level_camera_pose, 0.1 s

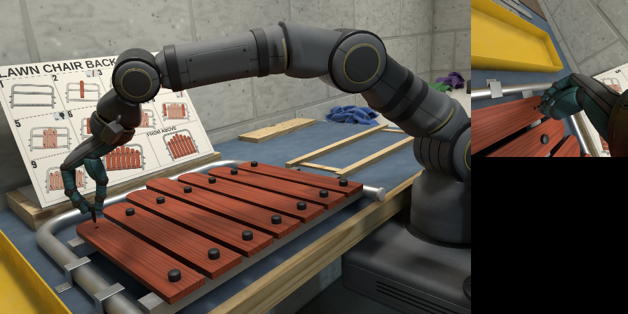R -246 210 548, 0 100 0, -98 0 19, 8, tips 13 28 104, 20 48 105, 5 50 105. Base. Camera 289, -3 27 96, 100 10 0
R438553387500600500402500519008t500500500i500500500m500500500 B500500500

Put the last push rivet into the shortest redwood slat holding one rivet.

R439554387500600500402500519000t500506498i499497499m500497499
